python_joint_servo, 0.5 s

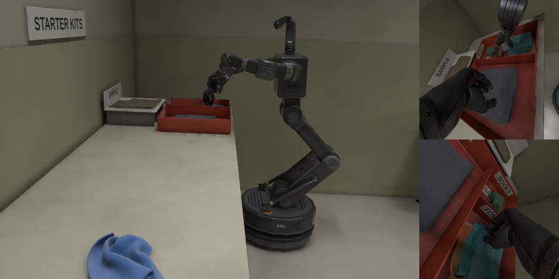R joints 86 26 -97 102 46 -92 78, 500 -110 78, -8 -28 -96, 99 -9 -5, 3, tips 12 35 125, 19 52 126, 4 53 126, -13 47 122, -28 49 110. L joints 105 63 -94 118 93 -57 9, 437 183 222, 0 0 -100, -67 74 0, 22, tips 15 -28 124, 21 -66 125, 4 -65 125, -12 -66 122, -27 -68 109. Torso joints 282. Base. Camera 353 2419 602, 5 -96 -29, -100 -6 4
right.servo_j([1.497, 0.453, -1.689, 1.788, 0.799, -1.611, 1.369])
right.gripper.move(0.003)
right.move_thumb(0.012, 0.035, 0.125)
right.move_index(0.019, 0.052, 0.126)
right.move_middle(0.004, 0.053, 0.126)
right.move_ring(-0.013, 0.047, 0.122)
right.move_little(-0.028, 0.049, 0.110)
left.servo_j([1.836, 1.098, -1.636, 2.058, 1.625, -0.996, 0.152])
left.gripper.move(0.022)
left.move_thumb(0.015, -0.028, 0.124)
left.move_index(0.021, -0.066, 0.125)
left.move_middle(0.004, -0.065, 0.125)
left.move_ring(-0.012, -0.066, 0.122)
left.move_little(-0.027, -0.068, 0.109)
torso.move(0.282)
base.move(0.000, 0.000, 0.000)

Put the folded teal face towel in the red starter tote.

right.servo_j([1.466, 0.436, -1.690, 1.734, 0.781, -1.606, 1.404])
right.gripper.move(0.000)
right.move_thumb(0.017, 0.062, 0.115)
right.move_index(0.019, 0.038, 0.120)
right.move_middle(0.005, 0.045, 0.123)
right.move_ring(-0.013, 0.048, 0.122)
left.move_index(0.021, -0.066, 0.126)
left.move_middle(0.004, -0.066, 0.125)
